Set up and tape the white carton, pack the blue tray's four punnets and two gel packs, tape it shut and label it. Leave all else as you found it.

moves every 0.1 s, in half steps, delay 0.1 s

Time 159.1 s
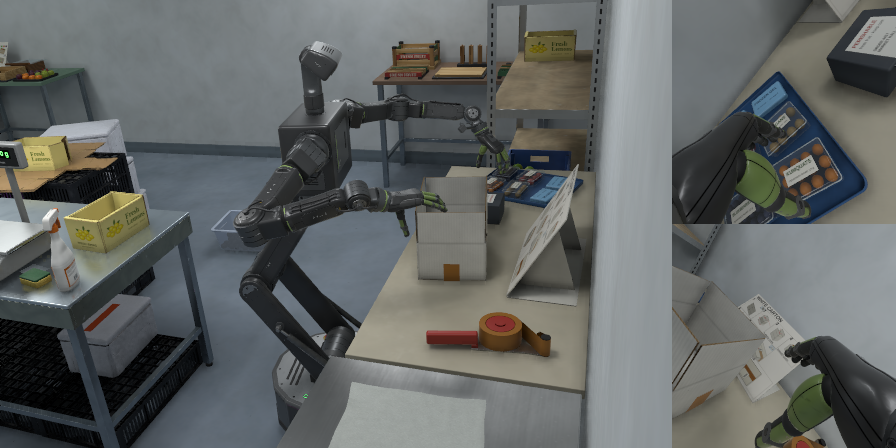C525 R538694660548587514583450525096t515488623i521606624m504606625r488607621l472604602e422683647 L627736852495600504426494567089t515506624i521403627m504401625r488400621l472402606e539675875

L498496500
L498504500t500499500i500498499m500501500r500501500
L502538500i500498499
L504570502i500497498
L500574502i500496498
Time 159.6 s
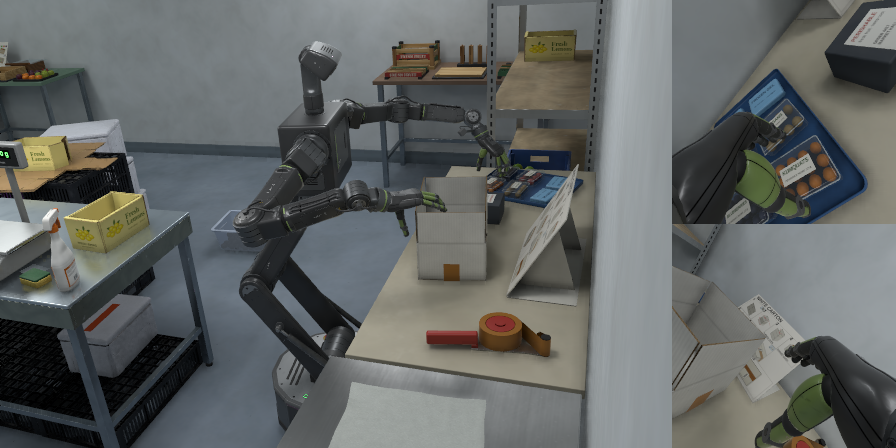C525 R538694660548587514583450525096t515488623i521606624m504606625r488607621l472604602e422683647 L627741852495600504426494567087t515505624i521405627m504401625r488401621l472402606e540676874

L498558502
L498540500
L498526500t500496501i500493498m500501500
Lt500491501i500495499m500502500
L498502500t500487502i500498500m500503500
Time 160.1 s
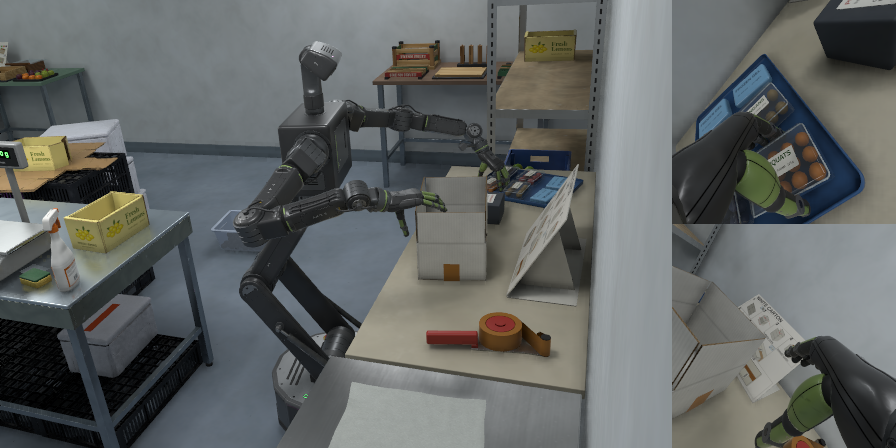C525 R538694660548587514583450525096t515488623i521606624m504606625r488607621l472604602e422683647 L627754852495600504426494567085t515503625i520403627m504402625r488401621l472402606e542684870

Lt500489501r500503500l500501501
Lt500508499i500500499m500498500r499500500l500499500
Lt500512498m500497500
Lt500509498i501496499m500505500r500506500l500503501
Lt500503499m500505500r500506500l500505502
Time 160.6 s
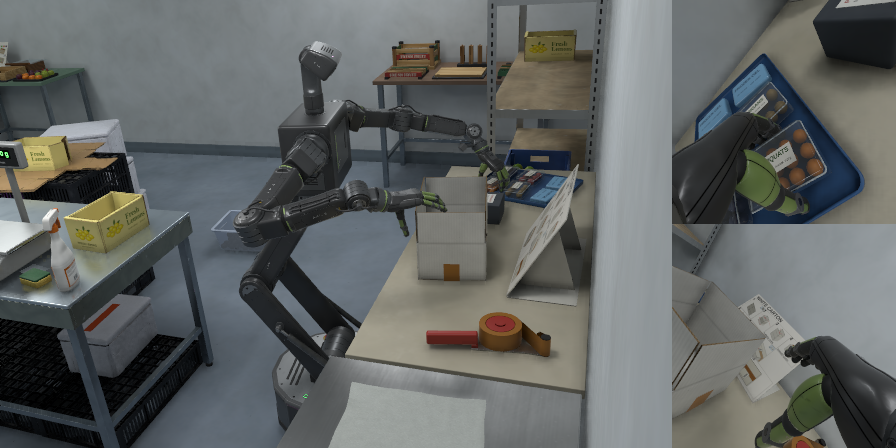C525 R538694660548587514583450525096t515488623i521606624m504606625r488607621l472604602e422683647 L627754852495600504426494567087t515504625i521402626m504403625r487401621l472403606e542684870

Li500497500r500506500l500505502
L498498502m500505500r500506500l500498499
Lm500505500r500506500
Li500499499m500505500r500506500
Lm500505500r500505500l499497499
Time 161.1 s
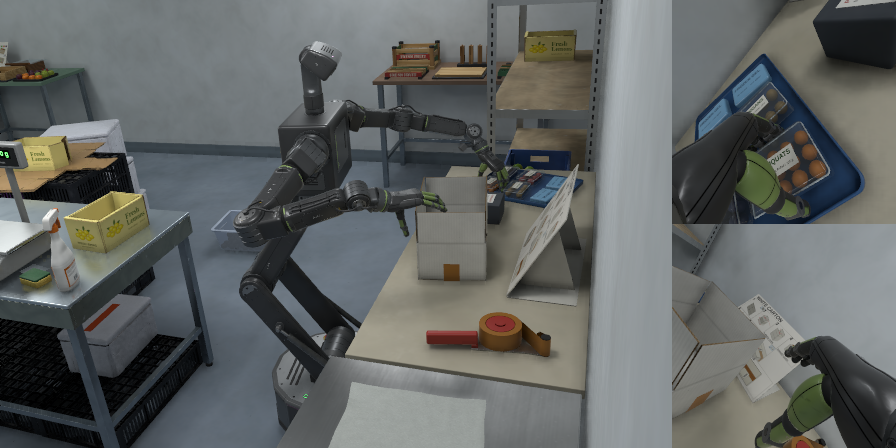C525 R538694660548587514583450525096t515488623i521606624m504606625r488607621l472604602e422683647 L627754852495600504426494567085t515505624i521398626m504412625r487412621l473409608e542684870

Lm500505500r500505500
Lm500505500r500505500
Lt500495501i500497499m500501500r500495500l500501500
Lt500487502i500501501m500501500r500493500l500501500
Lt500480502i500504501m500502499r500494500l500502501
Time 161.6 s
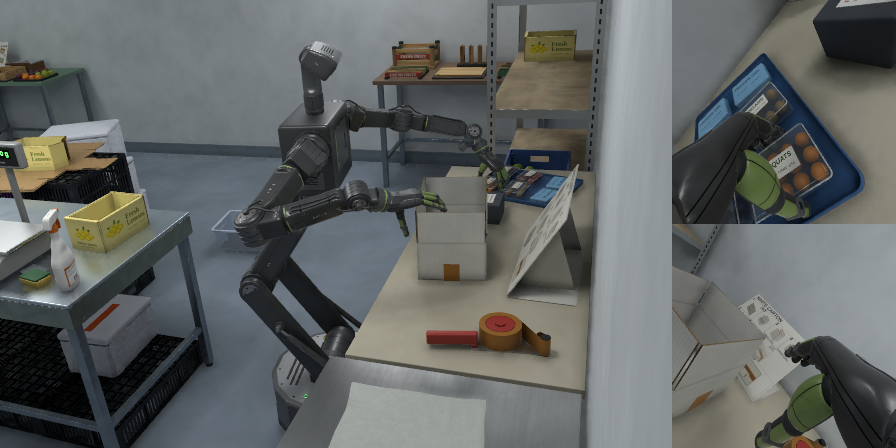C525 R538694660548587514583450525096t515488623i521606624m504606625r488607621l472604602e422683647 L627754852495600504426494567081t515504624i521401626m504415626r487414621l473408608e542684870

L498492500t500482501i500505501m500506499
L498466500t499487500i500504501m500510498r500503500l499500500e501480512
L500436500i500503501m500513498e493460521
L497416496500502500500t499489500i500503501m501515498
L488408484500504500500i500504501l500501500
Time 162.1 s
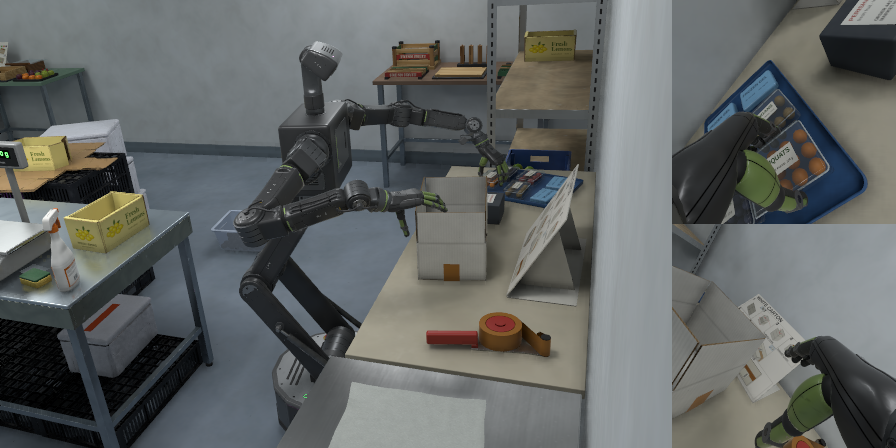C525 R538694660548587514583450525096t515488623i521606624m504606625r488607621l472604602e422683647 L627745852495600504426494567073t516496625i521405627m503412625r487412621l472410609e541680872

L475404457500508500500t499487500m501513498
L463402427502514500500
L448400399502522502500i500502500m500512498r500499500l500499500
L434398377502526502500i500501500m500511498r501500500
L426400362504528502500e511462493
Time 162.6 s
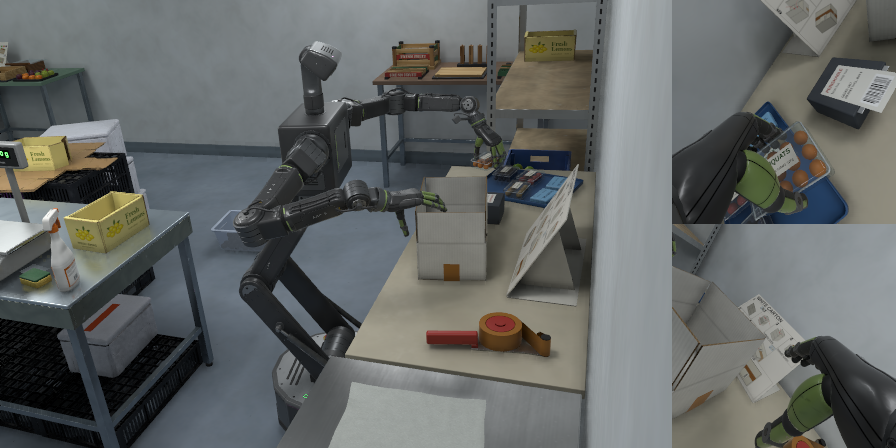C525 R538694660548587514583450525096t515488623i521606624m504606625r488607621l472604602e422683647 L618720834496600506436493576073t515498625i521406628m504414625r487413621l472410609e537669879

L423402356504530502500
L423408358502530502500
L426414362502528502500
L430420366502528502500e545466441
L431426371502528502500e547462431
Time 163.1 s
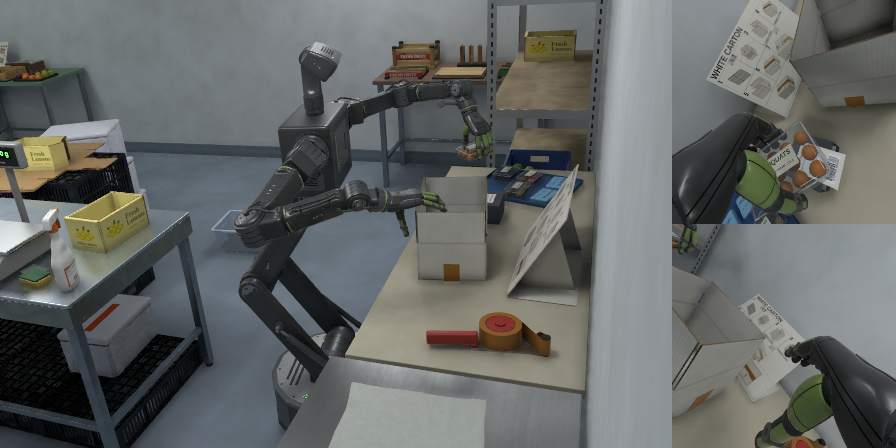C525 R538694660548587514583450525096t515488623i521606624m504606625r488607621l472604602e423683647 L598696796497599511458489590073t515498625i521407628m504414625r488413621l472410609e544661872

L429444370502528502500e546464421
L429466370502526502500
L427482368502528502500
L429494368500528500500
L428504366500528500500e530492385
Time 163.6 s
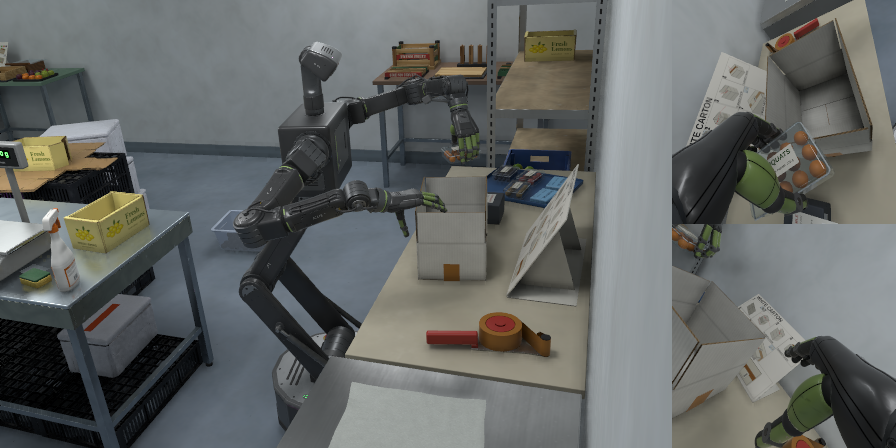C525 R538694659548587515583450525096t515488623i521606624m504606625r488607621l472604602e422683647 L580685760499599514483486598073t515498625i521407628m504414625r488413621l472410609e556653850

L428510366502528502500e521492376
L426518364502528502500e510492368
L429524372502526500500
L453514422500516500500
L483502476498506500500
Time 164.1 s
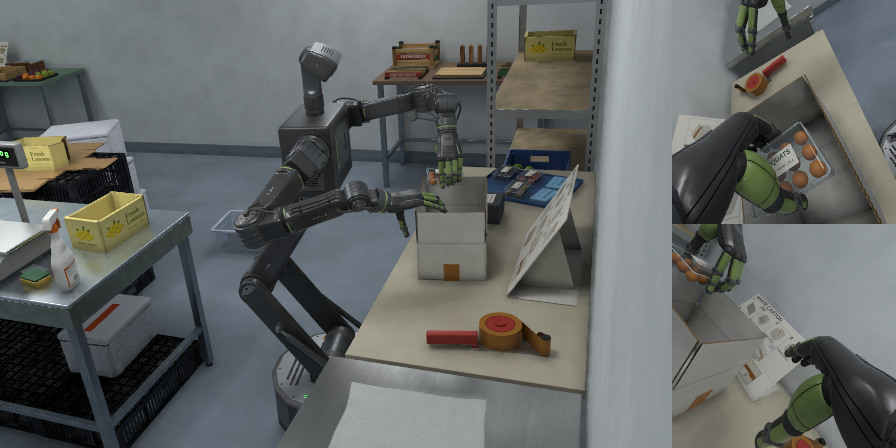C525 R538695659548587515583450525096t515488623i521606624m504606625r488607621l472604602e422683647 L561690723501599517508483598073t515498625i521407628m504414625r488413621l472410609e561651816

hold
hold
hold
hold
L498498500 B503503497
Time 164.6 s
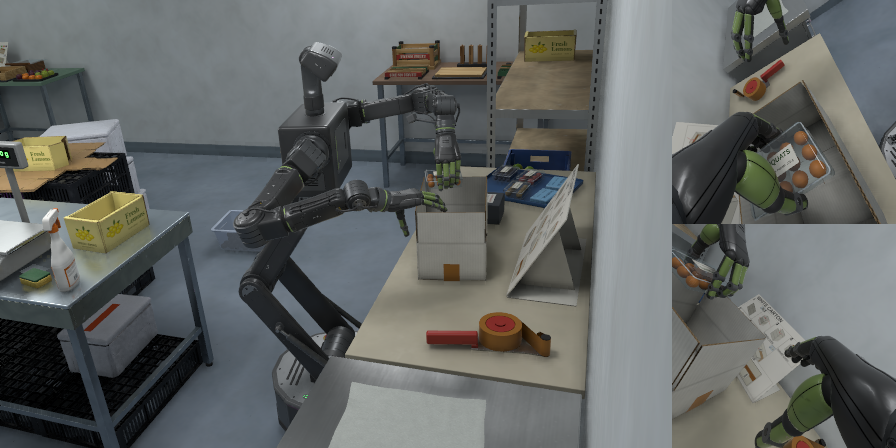C525 R538694660548587514583450525096t515488623i521606624m504606625r488607621l472604602e423683647 L561690723501599516509484598073t515498625i521407628m504414625r488413621l472410609e561652813

B510513488
B520526476
B528535467
R510496513 B531538464
Li499500500m501510499r499501500 B529535468
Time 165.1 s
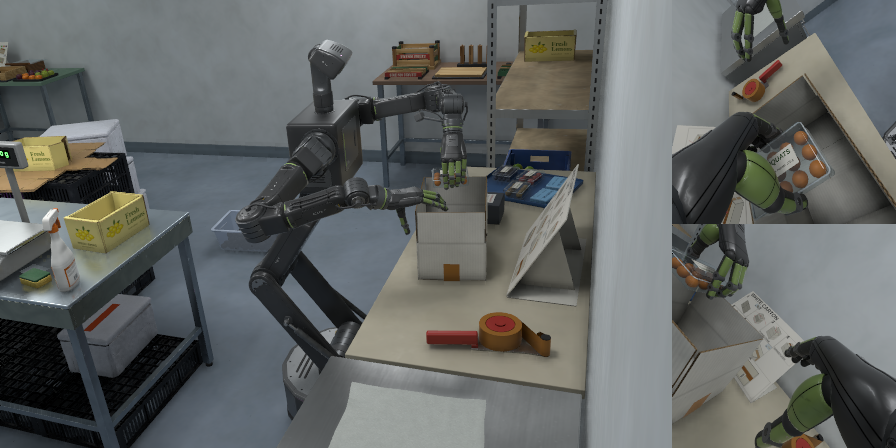C525 R540694663549587511585450519096t515488623i521606624m504606625r488607621l472604602e424683657 L568690724503599515517484597073t515498625i521407628m504414625r488413621l472410609e573652815

B521525476
B510512488
hold
hold
hold
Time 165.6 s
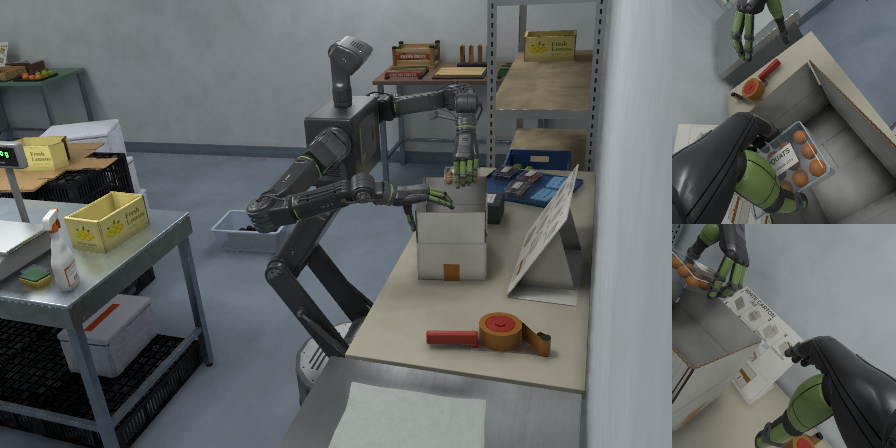C525 R543694665549587508586450514096t515488623i521606624m504606625r488607621l472604602e427684669 L574690725503599516522484596073t515497625i520406627m504413626r487413621l472410609e587652814

hold
hold
hold
hold
hold
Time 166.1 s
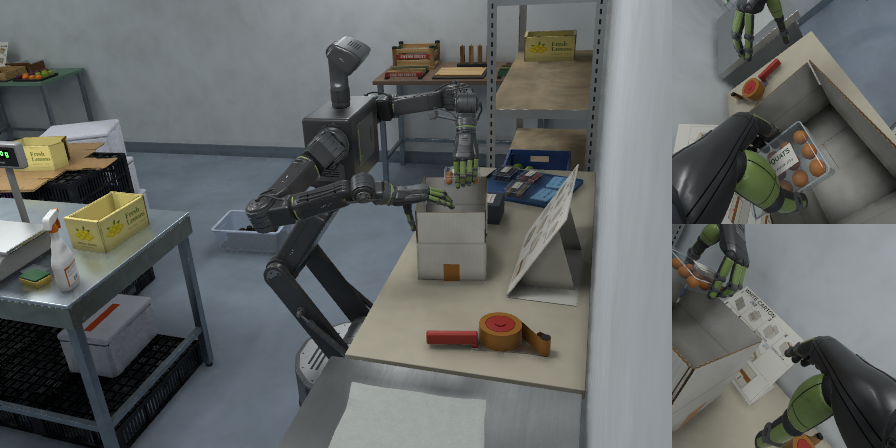C525 R544694666549587508586450514096t515488623i521606624m504606625r488607621l472604602e428683668 L575691725503599515522484596073t515497625i520405627m504413626r487413621l472410609e587652814

hold
hold
Le498482502
Le494458503
Le490444503
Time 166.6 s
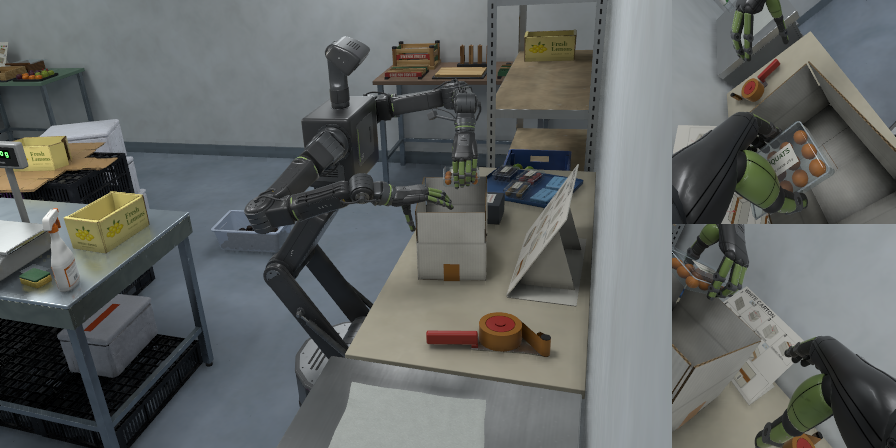C525 R543694665549587508586450514096t515488623i521606624m504606625r488607621l472604602e428683668 L575690725503599516522484596073t515497625i520405627m504413626r487413621l472410609e587650814

Le488446503
Le486448500
Le486456498
hold
hold
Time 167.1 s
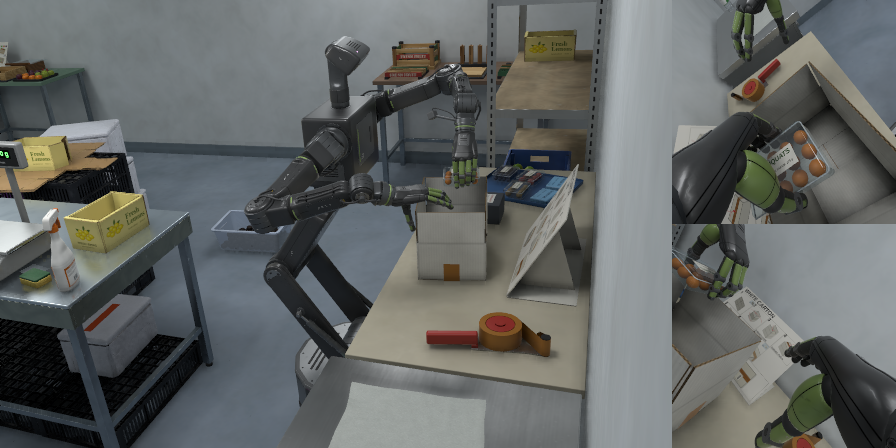C525 R543694665549587508586450514096t515488623i521606624m504606625r488607621l472604602e427683668 L575690725504599516522484596073t515497625i520405627m504413626r487413621l472410609e584637815

L501522508500498500500
L503552510498496500500e507518505
L501598508e510538497
L498638504e514564488
L496672503500500500500e513584477
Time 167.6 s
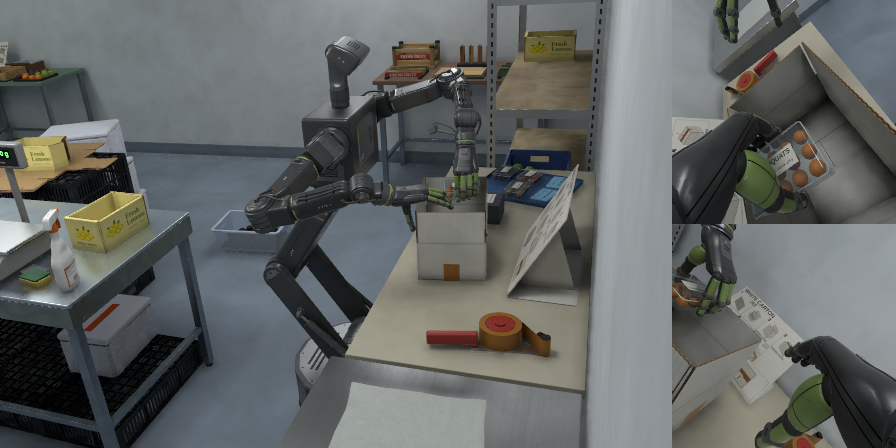C525 R543694665549587508586450514096t515488623i521606624m504606625r488607621l472604602e428683668 L575706726503599515521485597073t515497625i520405627m504413626r487413621l472410609e585640816

L498682504e508596471
L500652504e501582474
L498610504
L498572502
L498552502
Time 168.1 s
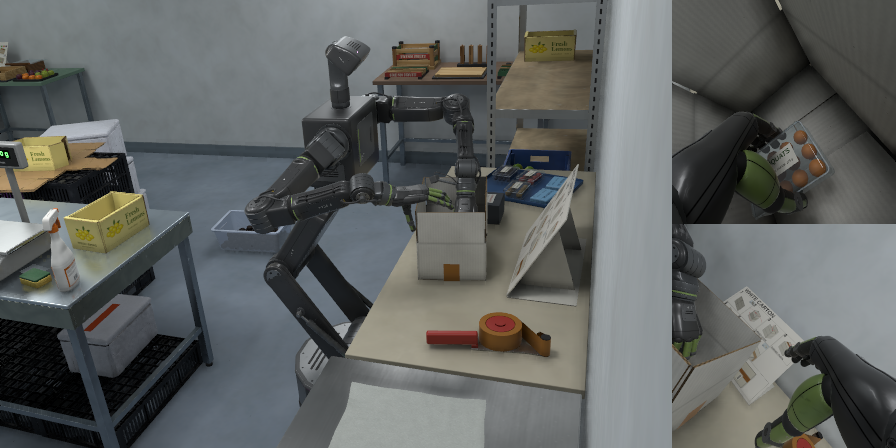C525 R543694665549587508586450514096t515488623i521606624m504606625r488607621l472604602e427683668 L575746726503599516521484597073t515497625i520405627m504413626r487413621l472410609e587662810

L500534502
L499526506t499487500i501502500
L497522508
hold
Lt499485501i501499500r500499500
